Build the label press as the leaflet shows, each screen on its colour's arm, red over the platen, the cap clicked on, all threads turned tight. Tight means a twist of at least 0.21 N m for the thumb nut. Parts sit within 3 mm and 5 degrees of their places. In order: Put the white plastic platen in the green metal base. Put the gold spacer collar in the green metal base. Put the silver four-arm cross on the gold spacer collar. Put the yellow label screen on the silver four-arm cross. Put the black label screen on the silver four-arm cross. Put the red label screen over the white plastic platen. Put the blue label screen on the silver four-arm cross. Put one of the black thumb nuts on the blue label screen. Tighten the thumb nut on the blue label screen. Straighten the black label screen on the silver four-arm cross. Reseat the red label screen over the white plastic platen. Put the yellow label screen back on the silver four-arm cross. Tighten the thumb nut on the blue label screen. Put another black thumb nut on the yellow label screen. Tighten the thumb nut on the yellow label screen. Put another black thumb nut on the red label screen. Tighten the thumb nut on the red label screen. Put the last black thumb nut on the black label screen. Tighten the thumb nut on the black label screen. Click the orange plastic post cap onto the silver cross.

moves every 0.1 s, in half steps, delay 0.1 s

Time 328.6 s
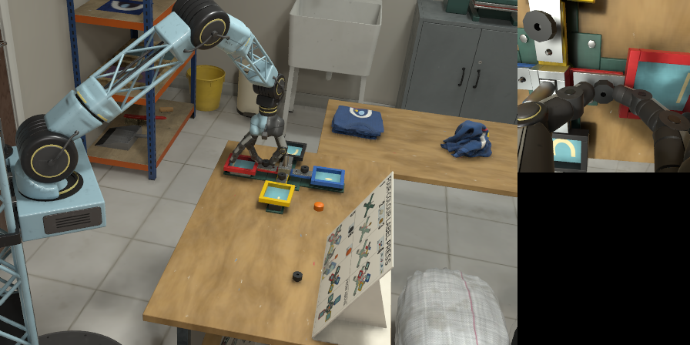C532 R522766705503600499403503524020t500477675i530609668m500520677r470609670e470624630

R501498502499600498500t500519493i500492505m500473488r500496502
R501498502499602498500i500491504r500498501
R501498502499602498500t500518493i500493503r500498501
R500498500500602500500i500495502m500474488r500497501
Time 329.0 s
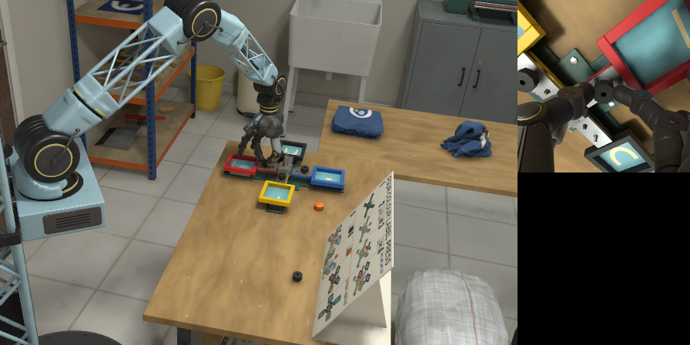C532 R522766705502600497444504583020t500477675i530599674m500520677r470604673e464623638

R500498500500604500500t500517493m500474489
R501498502500606500500m500475489r500497502e468500540
R501498502499590498500t500517494r500495502
R500498500499550498500
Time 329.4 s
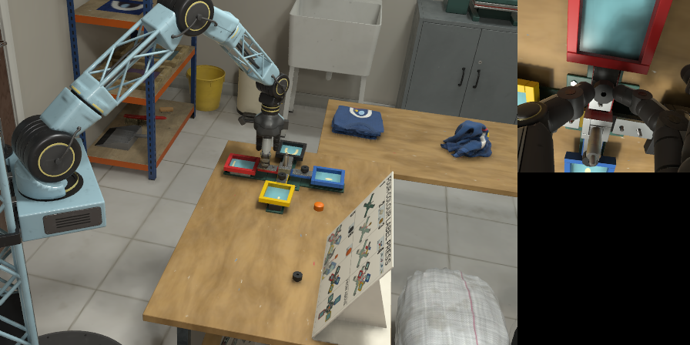C532 R522766705499600497517504599020t500477675i530595676m500520677r470601674e458623646

Rm500475490r500498501
Rt500516494m500476490r500498501
Rm500477490
Rt500510497m500485495r500498500
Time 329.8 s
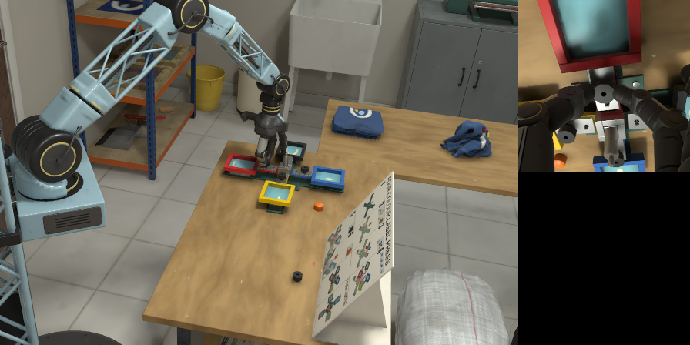C532 R522766705498600496538504592020t500477675i530595676m500521677r470597676e456623649

R502498499500496500500t500502499m500497499r500501499
Rt500499500m500501500r500502499
R502500499500496500500
R500500500500492500500t500499500
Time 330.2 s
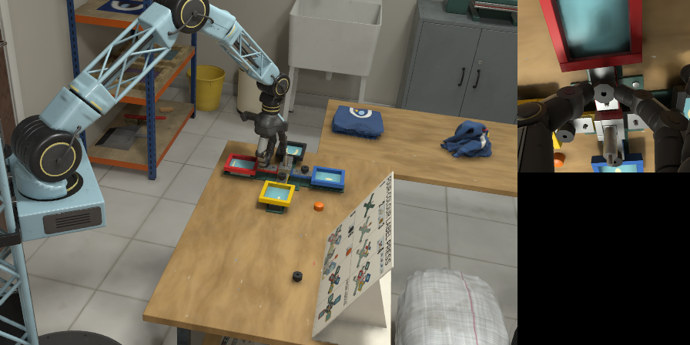C532 R522766705499600496536504593023t500476676i530595676m500522678r470596675e456623648

R500500500500486500500m500500499
R500498500500470500500t500496500m500503500
R499494498500438500500m500504500
R499490498500410500500t500496499
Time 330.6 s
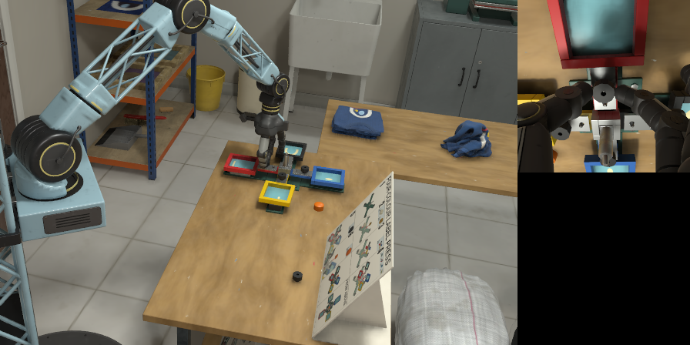C532 R522765705499600496525504597026t500474676i530595676m500523677r470597675e457623647

R499494498500398500500i500512494r500511494
R499498498500396500500t500499500i500517491r500519489
R499500498498398501500i500517490r500519488
R500500497498400501500i500516489m500501501r500516489
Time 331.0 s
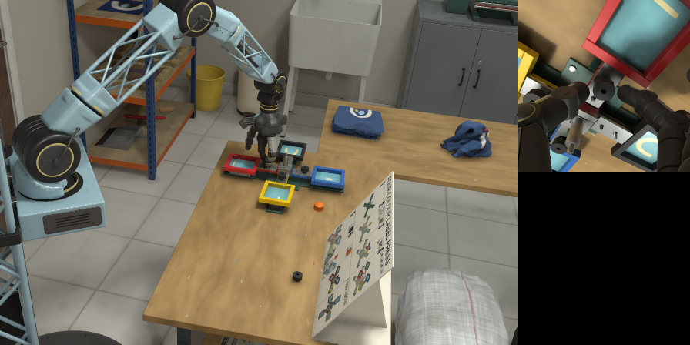C532 R522764705502600497457504590032t500471675i530604671m500526677r470607670e462622640

R500502497500400500500i500513491r500510492
R500504497501400502500i500510493r500507494
R499502498501406502500i500506495
R500502500500438500500
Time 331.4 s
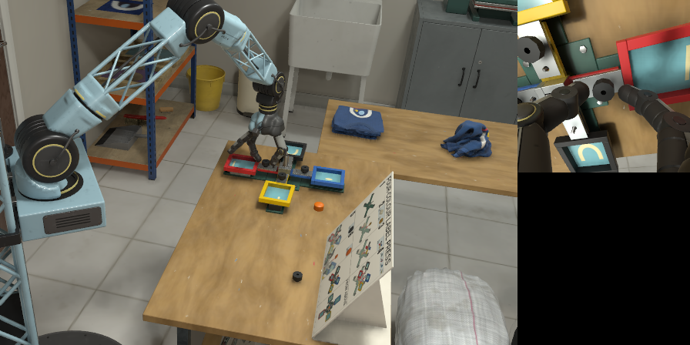C532 R522764705504600498407504538034t500471676i530622659m500528678r470623659e468623632

R500502500500476500500
Rt500499500
hold
hold
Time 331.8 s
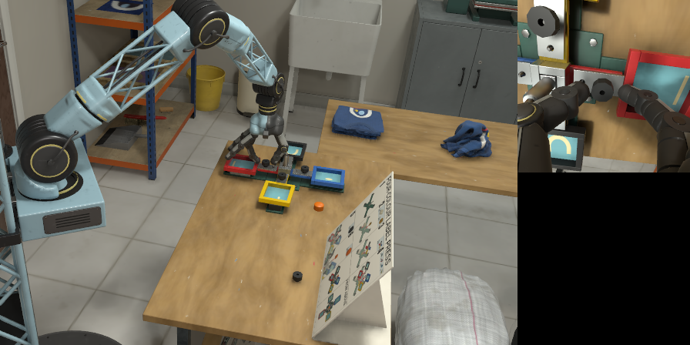C532 R522765705504600499401504510034t500471676i530625657m500528678r470624657e470624629

hold
R500500500500460500500t500503500m500496500
R500502500500420500500t500504500m500494500
R502504499500424500500t500504500
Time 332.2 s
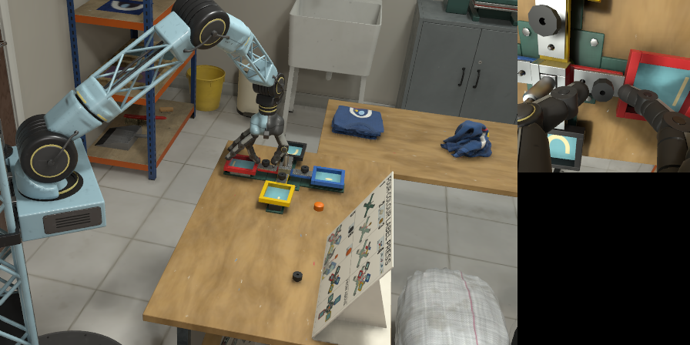C532 R522765705504600500400504501033t500470676i530625657m500527678r470624657e471624628

Rt500504500m500495499
R498500501500496500500t500504501m500497500
Rt500504499i500499501m500492498
R499500498500508500500t500512495i500495505m500480492r500494505
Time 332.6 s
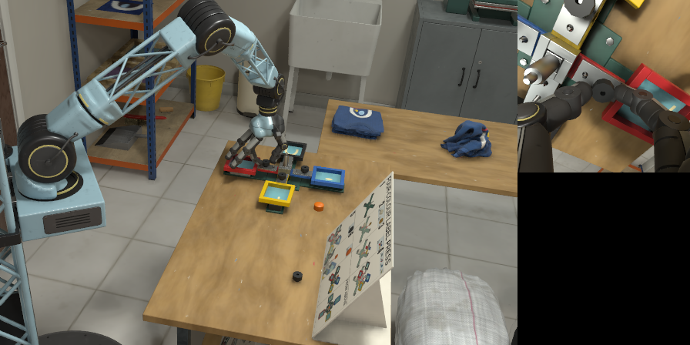C532 R522765705504600501405504468024t500474676i530625657m500522678r470624657e475626624

R499500498500514500500t500520491i500493506m500469485r500493506
R500500500500536500500t500516494i500492506m500475489r500492506
R500498500500566500500i500491507m500476490r500492506
R500498500500588500500i500494504m500477491r500492506
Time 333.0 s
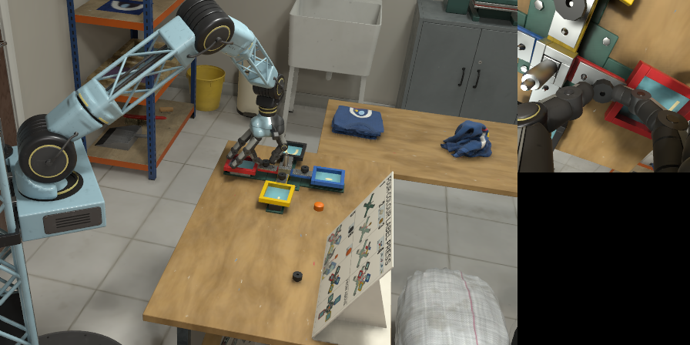C532 R522766705504600501402504481020t500476675i530616664m500519677r470618662e473626625

R500498500500598500500t500515495i500497502r500492505
R500498500500600500500i500499500r500492505
R500500500500600500500t500514495m500478491r500492505
R501500502499600498500t500513495i500503498r500492505
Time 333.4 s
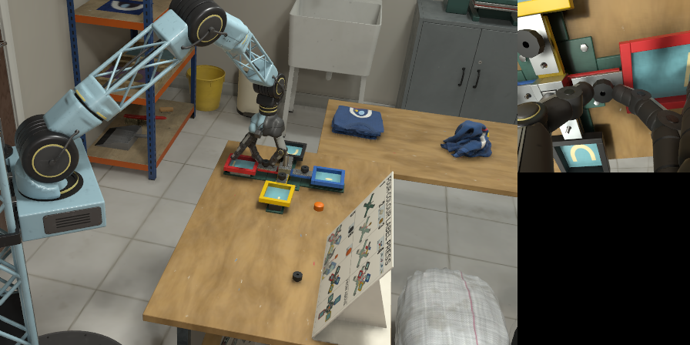C532 R522765705503600498412503547020t500476675i530605672m500520678r470608669e468624633

R501498502499600498500t500512496m500480492r500492505
R500498500499602498500r500493503
R500498500502602499500
R502500499502604499500i500503498m500481493r500497501
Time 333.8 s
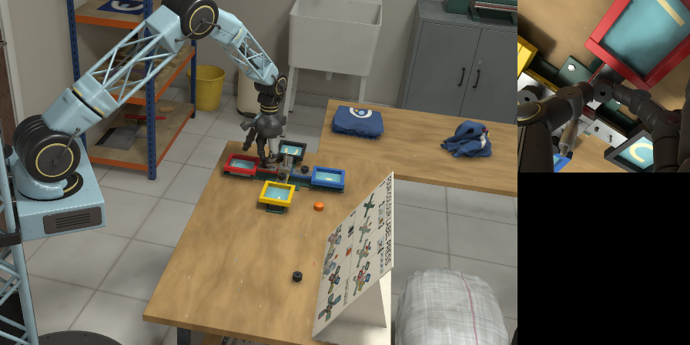C532 R522766705501600496466504594020t500476675i530605672m500520678r470599675e462623641

R502500499500604500500t500512496r500498501
R502498499498578501500t500511496e476504531
R500498500500536500500m500482493
hold
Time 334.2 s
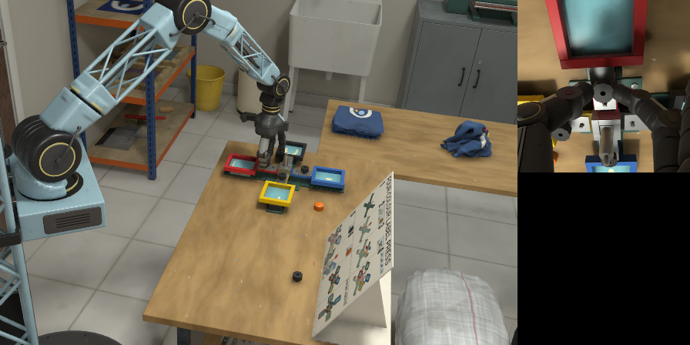C532 R522766705498600497535504594020t500476675i530605672m500520678r470595676e457623648

hold
Rt500510497m500483494
Rt500505499i500501499m500492498
R499500498500494500500t500500499i500501500m500500501
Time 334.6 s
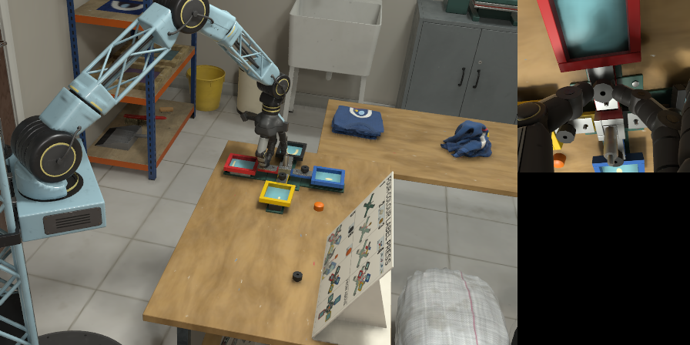C532 R522766705499600497538503593021t500476675i530605672m500520678r470595676e456623648

R499500498500486500500t500499500i500501500m500501500
R499500498498474501500
R499496498498444501500t500499500m500500499
R500492500500414500500t500498500i500501499m500501499r500502499
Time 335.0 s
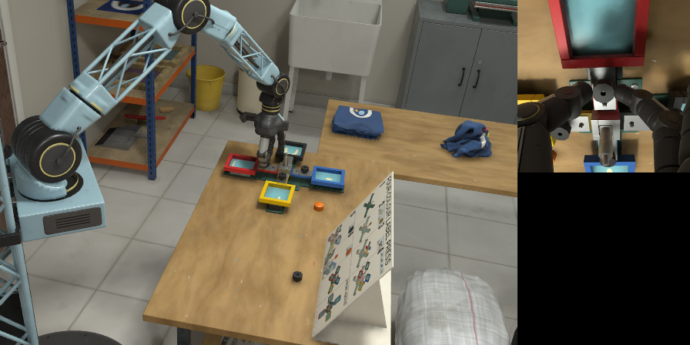C532 R522765705499600496524504597025t500474676i530605672m500522679r470595676e457623647

R499490498500398500500t500495500m500504499
R499496498500398500500m500505500
R499504498501402502500t500498500i500508495r500507496
R502512499505404503500i500511493r500516491
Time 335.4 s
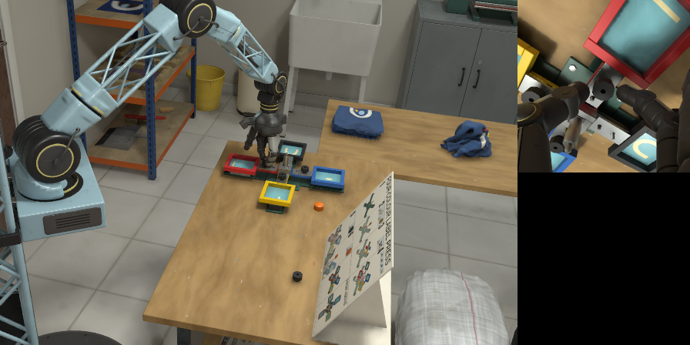C532 R522764705502600497454504589032t500470676i530602674m500526678r470597675e461622641

R503512497507420505500i500517488r500517490
R502506499504456505500i500511492r500515490
Rr500513491
R497500500i500505495r500510492
